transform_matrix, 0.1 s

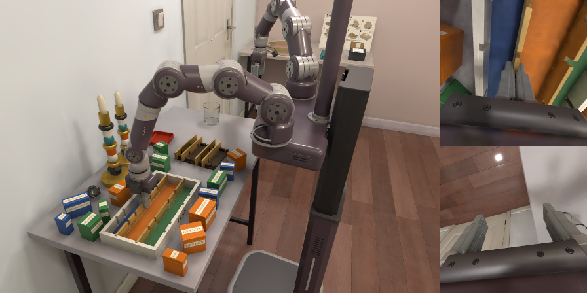R 353 -546 239, 0 0 -100, 0 100 0, 94. L 449 373 37, 0 0 -100, -100 -9 0, 6. Base. Camera -157 1041 813, 36 -77 -53, -91 -42 1
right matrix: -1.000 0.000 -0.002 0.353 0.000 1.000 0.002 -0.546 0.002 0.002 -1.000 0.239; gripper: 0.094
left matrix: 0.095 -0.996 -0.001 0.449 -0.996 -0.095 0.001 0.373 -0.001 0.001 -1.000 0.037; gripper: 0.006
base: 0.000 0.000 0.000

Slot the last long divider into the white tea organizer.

right matrix: -1.000 0.000 -0.001 0.353 0.000 1.000 0.001 -0.546 0.001 0.001 -1.000 0.239
left matrix: 0.095 -0.995 0.001 0.448 -0.995 -0.095 -0.002 0.373 0.002 -0.001 -1.000 0.031; gripper: 0.000
